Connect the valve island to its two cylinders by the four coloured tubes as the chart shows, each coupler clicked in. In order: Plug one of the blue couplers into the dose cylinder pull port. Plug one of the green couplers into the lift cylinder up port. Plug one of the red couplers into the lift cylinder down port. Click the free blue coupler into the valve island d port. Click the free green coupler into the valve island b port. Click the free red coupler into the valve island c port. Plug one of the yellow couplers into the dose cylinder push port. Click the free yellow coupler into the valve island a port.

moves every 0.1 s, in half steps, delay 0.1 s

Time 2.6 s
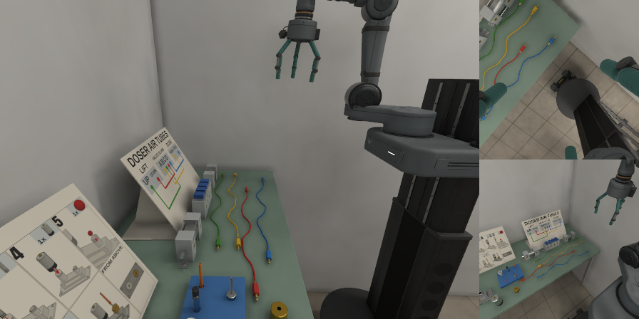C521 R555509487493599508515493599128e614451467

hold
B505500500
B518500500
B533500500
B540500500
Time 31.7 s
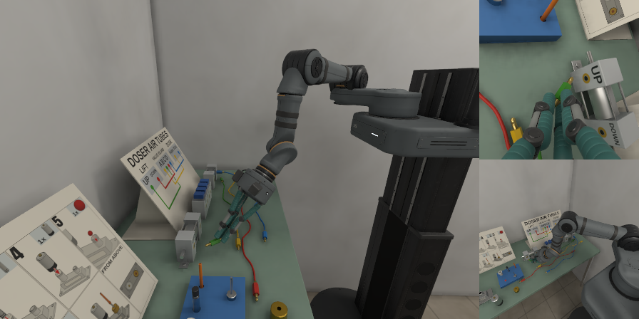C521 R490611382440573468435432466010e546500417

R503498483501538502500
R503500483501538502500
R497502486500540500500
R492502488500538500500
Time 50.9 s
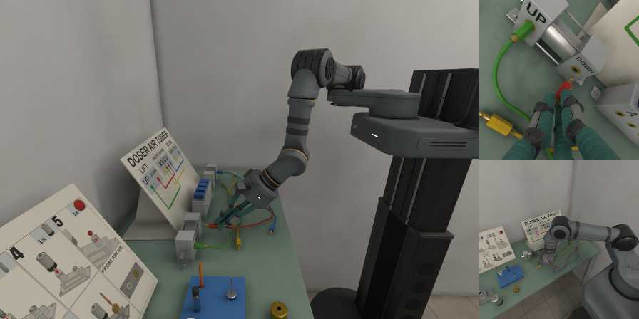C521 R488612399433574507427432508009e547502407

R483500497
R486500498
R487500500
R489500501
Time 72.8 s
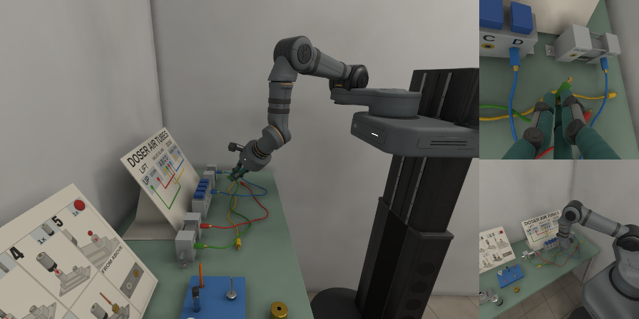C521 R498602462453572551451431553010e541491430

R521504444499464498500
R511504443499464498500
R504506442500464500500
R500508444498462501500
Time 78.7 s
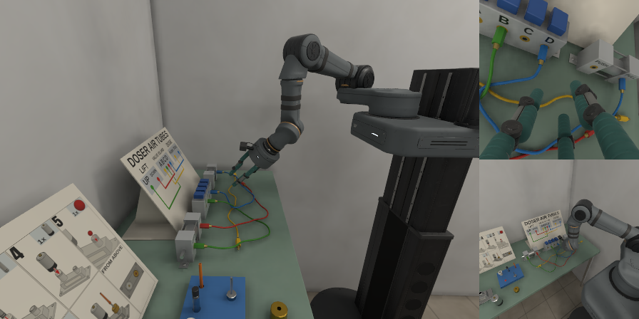C521 R502602464444574537440433544043e548489439

R548502581504538498500
R544508578502538499500
R531528570501536497500
R516546562503534496500
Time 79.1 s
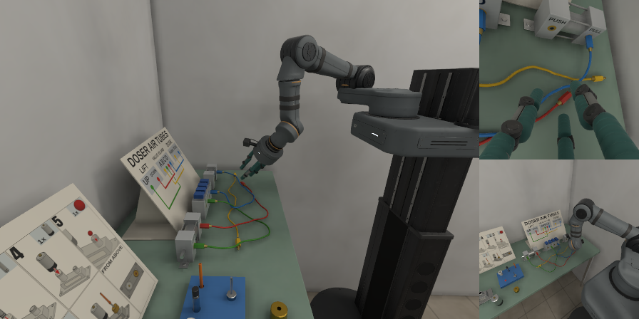C521 R511604480457574551454433558042e545491444

R500550540504526498500
R496540522502516499500
R497522508
hold
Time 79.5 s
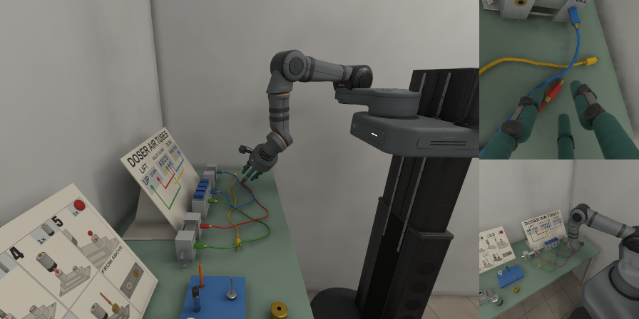C521 R510613486465574557461433563043e540499445

hold
hold
R495516503500502500478
R492530506
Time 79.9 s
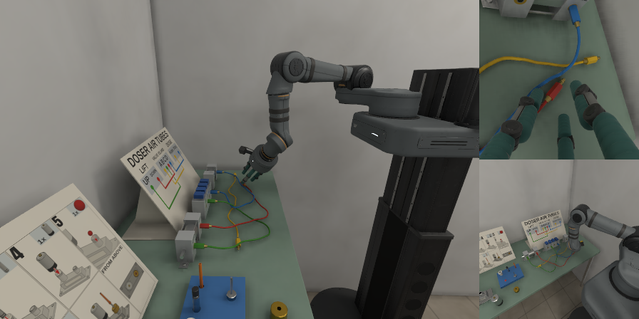C521 R510614486465574557461433563042e539501445

R493534508500502500500
R496528505
R498520501498500501500
R501516502498500501478
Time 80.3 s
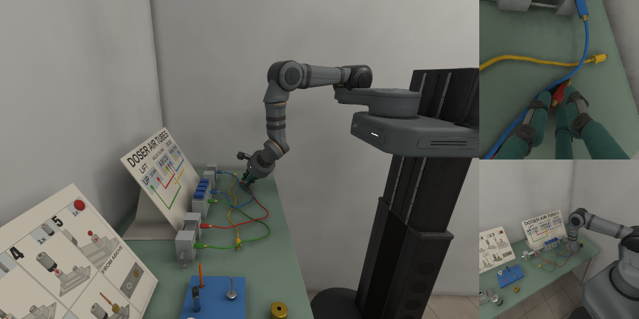C521 R509619487465574558462433564020e538506446

R503514505
R504512507
hold
R505510509
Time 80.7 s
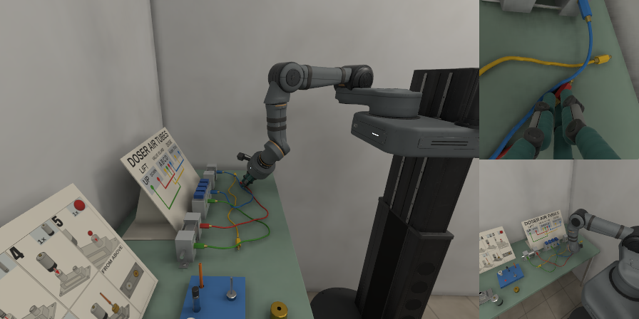C521 R508620487464574557463433564009e538507446

R505506509
R505502509
R505488509
R503472505
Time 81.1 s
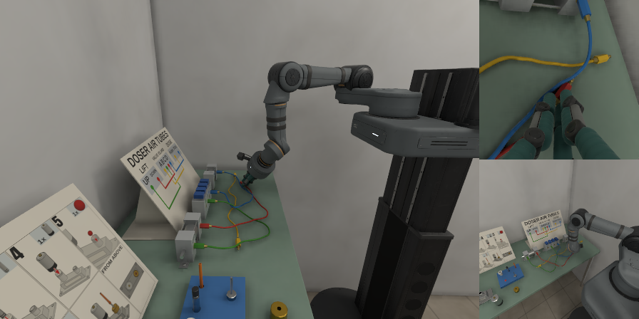C521 R509619488466574557462433564008e538506447

R500464500
R502470499
R500484500
hold
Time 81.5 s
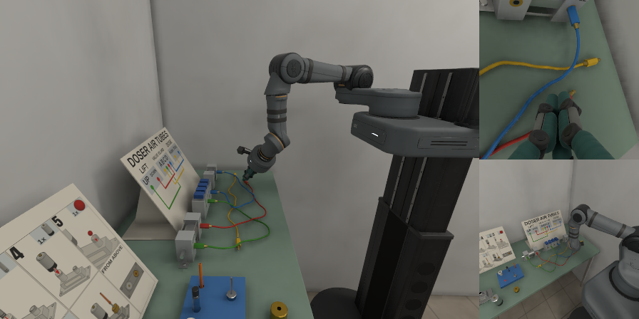C521 R509613488466575557462433564002e539500447

hold
hold
R504498491500500500540
R511496486
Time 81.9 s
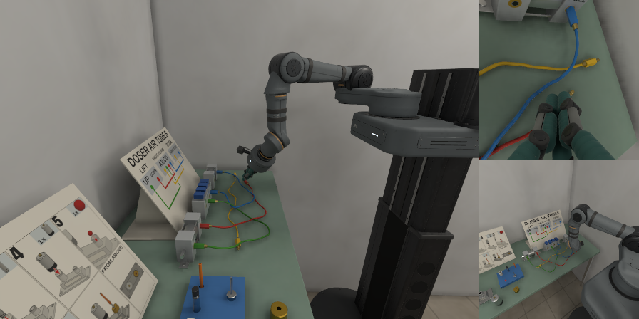C521 R509613487466574557462433564002e539500447

R507496487
hold
hold
hold
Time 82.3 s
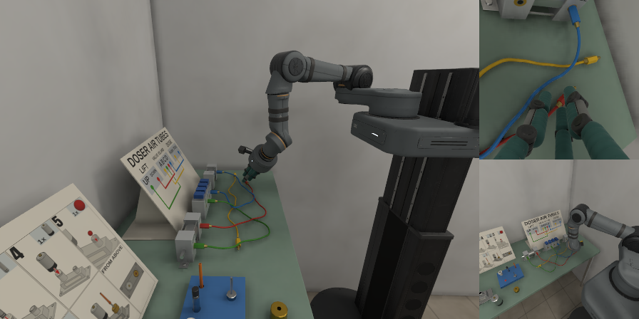C521 R510613486466574557462433564030e539499445

hold
hold
hold
R505506509502508499479
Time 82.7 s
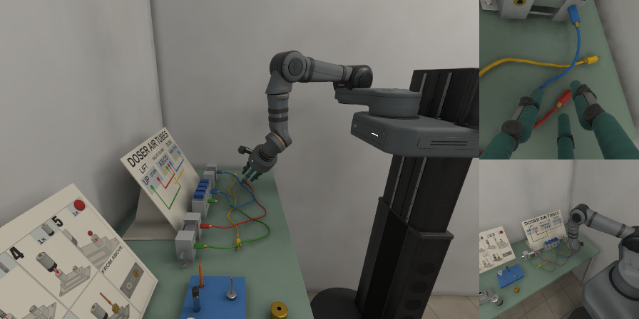C521 R510613486466574557462433564042e539499445

R508512516502514499500
R509518518500518500500
R510520520500518500500
R507524514
